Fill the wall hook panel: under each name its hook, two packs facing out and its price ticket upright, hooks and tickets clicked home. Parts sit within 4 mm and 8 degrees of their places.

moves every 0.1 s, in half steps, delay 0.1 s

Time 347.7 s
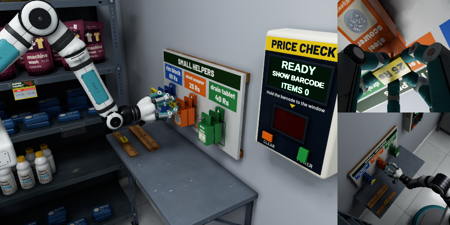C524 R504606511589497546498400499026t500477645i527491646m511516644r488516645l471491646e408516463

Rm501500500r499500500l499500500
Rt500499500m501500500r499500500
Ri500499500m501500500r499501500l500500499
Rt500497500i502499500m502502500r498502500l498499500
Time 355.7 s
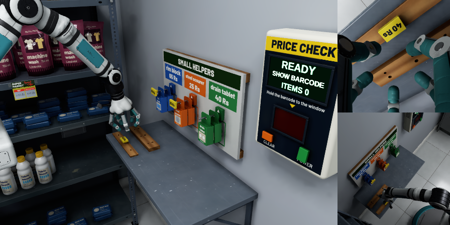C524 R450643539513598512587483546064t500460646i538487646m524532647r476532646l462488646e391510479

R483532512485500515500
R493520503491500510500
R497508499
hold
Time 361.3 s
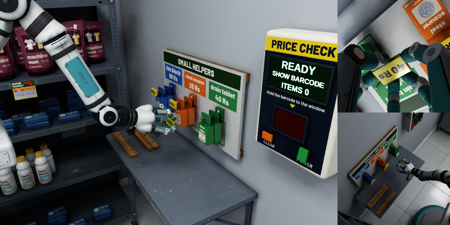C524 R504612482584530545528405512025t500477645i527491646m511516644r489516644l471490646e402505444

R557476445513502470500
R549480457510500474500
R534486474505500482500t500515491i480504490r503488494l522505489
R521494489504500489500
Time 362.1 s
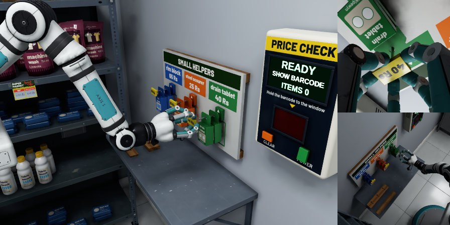C524 R520606468589501546501400501025t500477645i527491646m511516644r489516644l471491646e415516437

hold
hold
hold
R498498501
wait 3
R503498501503500497500
R506498504505500496500
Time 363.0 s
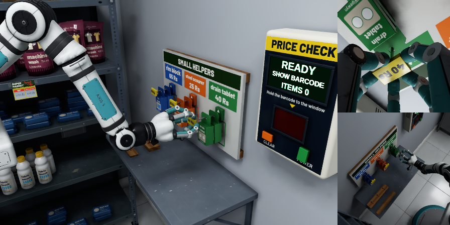C524 R520606469589501546501400501025t500477645i527491646m511516644r488516644l471491646e415516437

R509500505503502497500
R509498505t500516491i479503490m497485492r501489496
R507498506
R506496504
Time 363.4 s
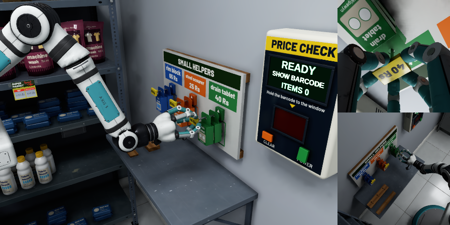C524 R522606470589498546498400499025t500477645i527491646m511516644r488516644l471491646e417518438

R508496503
R505498502
R503498501t500515492l523505489
hold
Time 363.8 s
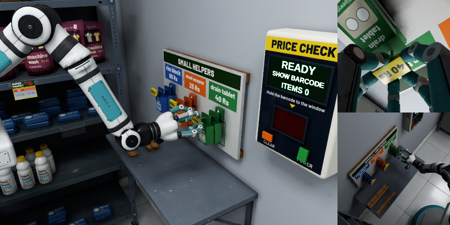C524 R524606471589498546498400499025t500477645i527490646m511516644r488516645l471491646e417519439

hold
R501498502502498499500
R504498505t500516491r500489495l523504489
R503498503
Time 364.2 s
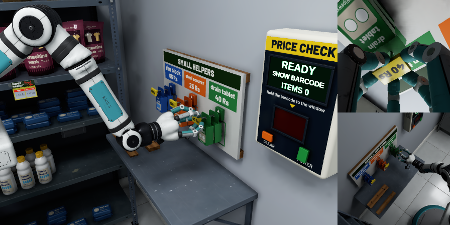C524 R525606471589497546498400498025t500477645i527490646m511516644r488516645l471491646e417519439

Rt500512493i484503493m496490494r501493497l518503492
Rt500504498i494501498m499496498r500497499l506501498
Rt500499500i500499500m501500500r500500501l500500501
Ri501500500m501500500r500501500l499500500
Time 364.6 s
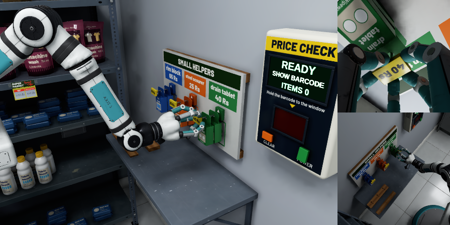C524 R525606471589497546498400498026t500477645i528490646m511516644r488516645l470491646e418520439

Rt500499500m501500500r499501500
Ri501500500m501500500
Rt500498500i502499500m502502500r497502500l498499500
Rt500492500i507498500m507508500r494507500l493497500
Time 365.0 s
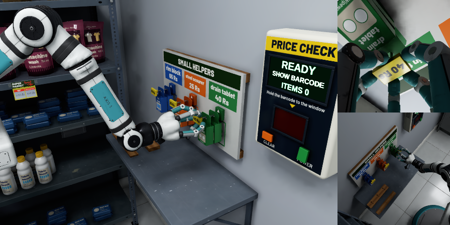C524 R525606471589497546498400498030t500475645i530490646m512518645r488518645l469490646e418520439

Rt500490501i507498500m509511501r493510501l491497500
Ri505499500r494509501l494498500
Ri501500500r496506501l498499500
Rm501502501l502500500
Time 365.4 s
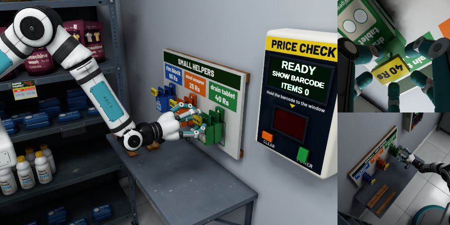C524 R525606471589497546498400498052t500465646i536488646m520528646r481527646l461487646e418520439

Ri498501500l503501500
hold
Rl503501500
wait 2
R489498494
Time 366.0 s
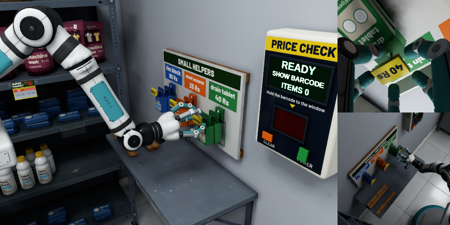C524 R525606471589497546498400498055t500465646i534489646m521529646r479529646l465489646e418520439

R481498491t500501500m499499500r500499500
R480498489t500505500i496501500m497496500r502496500l504501500
R480498489t500508500i493502500m495494500r505494500l507502500
R485500491501500502500t500510500i490503500m494492500r506492500l510503500
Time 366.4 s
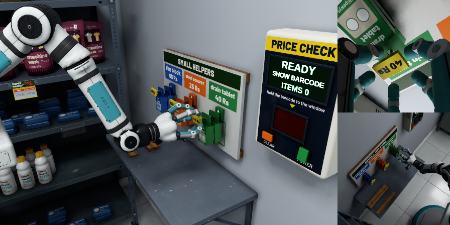C524 R522606470589497546498400498050t500467646i532490646m520527646r480527646l467489646e417518438

R491502493t500511500i489503500m493491500r507491500l510504500
R495500498500498504500t500511500i489503500m493490500r507491500l511504500
R497498499t500504500i494502500m497496500r503496500l510503500
Rt500504500i495502500m497496500r503496500l505501500
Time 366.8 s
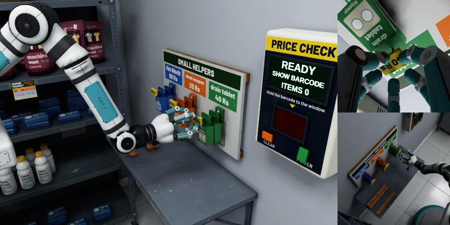C524 R520607469588499547500400498028t500479647i522493647m513518647r487518647l477493647e416518437

Rt500501499i499501499m499498499r501499499l501500499
Rt500505498i494502497m496494497r504494497l504502497
Rt500501500i499500500m499499500r501499500l501501500
Rt500503501i497501501m498498501r502497501l502501501
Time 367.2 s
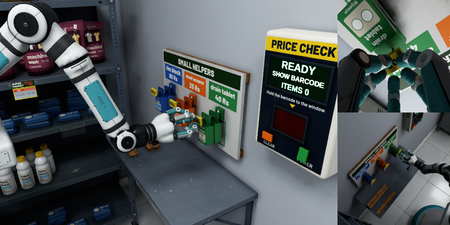C524 R520607468588500547501400498019t500483646i517494645m510514646r490515646l483494645e416517437

Rl502500502
Rt500502500i497501499m498497499r502497499l503501499
Rt500509495i488504493m492489493r507490493l512504493
Rt500500501i499500500m500499500r500499500l501500500
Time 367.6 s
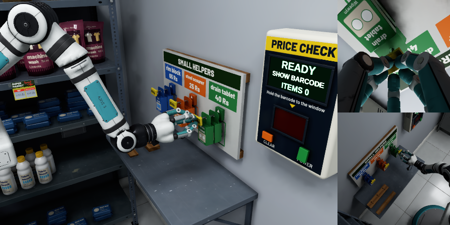C524 R520607469588500547501400498013t500486647i515495646m508512647r491512646l485495647e416517437

R503498501t500498501m502502501r499502502
R506498504m502503502
R507498506i501500501l499500501
R507498506
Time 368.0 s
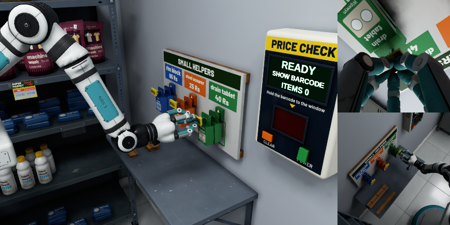C524 R521607469588500547501400498012t500486646i513495646m508511646r492511646l487495646e416518437

R505498502498500501500
R505498502497500499500
R511498506
R517498510r499501500
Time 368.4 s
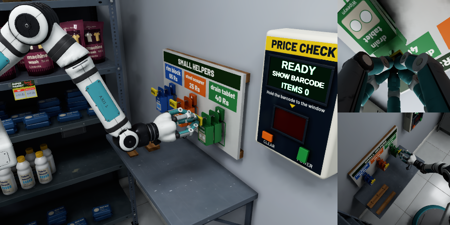C524 R522607470588500547501400499012t500485646i514496646m508511647r492511647l486495646e417518438

R523498512
R529498516
R528498514
hold
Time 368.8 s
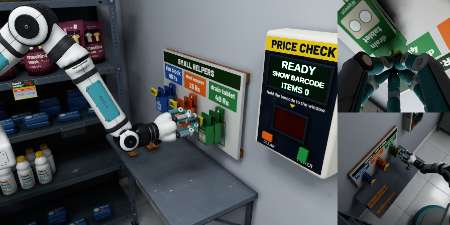C524 R522607470588500547500400499013t500485646i513496646m508512646r492512646l486495646e417519438

R519498509r499501501
R511498504i501500501m501500501
R499498498
R489498494l500500501
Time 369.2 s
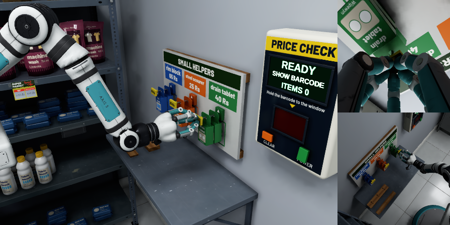C524 R522607470588500547500400499013t500485646i513496646m508512646r492512646l486496646e417518438

R489498494
hold
R495496498m499500500r500499500
hold
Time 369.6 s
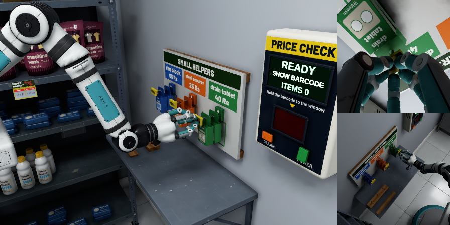C524 R521607469588500547500400499014t500485646i514496647m509512647r491512647l486496647e416518437

hold
hold
R491498495498500501500t500497500i503499500m502503500r498503500l497499500
R481498491497500503500t500493500i506498500m504506500r496506500l493498500
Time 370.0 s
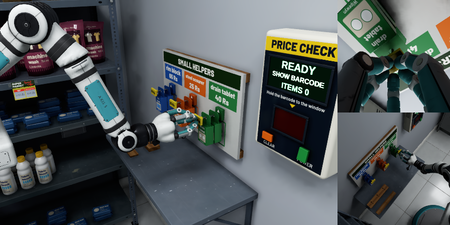C524 R521607469588500547500400500013t500485646i514496647m508512647r491512647l486496647e416517437

R472494486494500511500t500490500i509497500m506508500r494508500l490497500
R466490482490500517500t500489500i511496500m507509500r494510500l489496500
R460484478488500523500t500489500i512496500m507510500r493510500l489496500
R458482479486500528500t500489500i512496500m507510500r493510500l489496500
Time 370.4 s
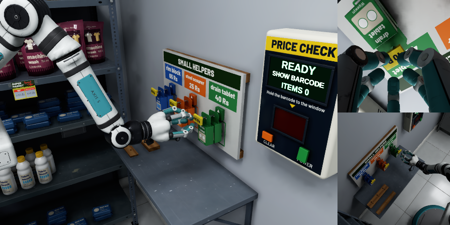C524 R516606466588509547508400504031t500476646i522493647m513519647r486519646l478493647e411512436

R458482479485500531500t500489500i512496500m507510500r493510500l488496500
R461482480485500531500t500489500i511496500m507510500r493510500l488496500
R461480480484500529500t500489500i511496500m507510500r493510500l488496500
R460478478484498529500t500489500i511496500m507510500r493510500l488496500
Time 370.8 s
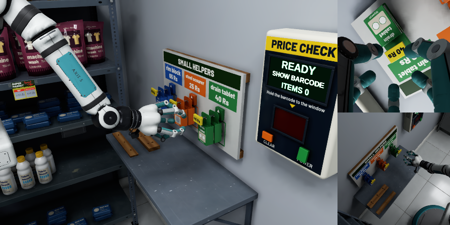C524 R506603461582536544532407516063t500460646i537488647m523532647r477532646l463488647e392497434

R463480479485500526500t500489500i512496500m507510500r493510500l489496500
R468482481488500523500t500488500i512497500m507510500r493510500l489497500
R477488488492500517500t500488500i512497500m507510500r493510500l489497500
R485492491495500509500t500488500i511497500m507510500r493510500l488497500
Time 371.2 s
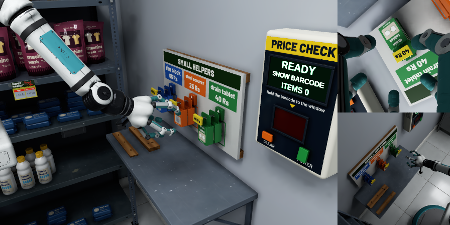C524 R498600457575553540547415525087t500448647i549484647m530542647r470542647l451484647e382492434

R492494497497500503500t500491500i509497500m506508500r494508500l490497500
hold
hold
hold
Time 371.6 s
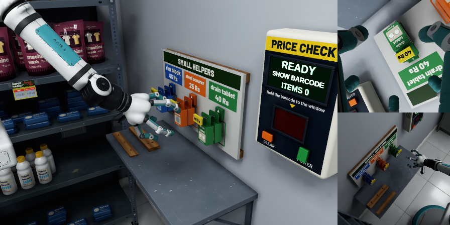C524 R497599456572557538551418527112t500436647i560481647m537552647r463552647l439481647e379491434

hold
hold
hold
hold
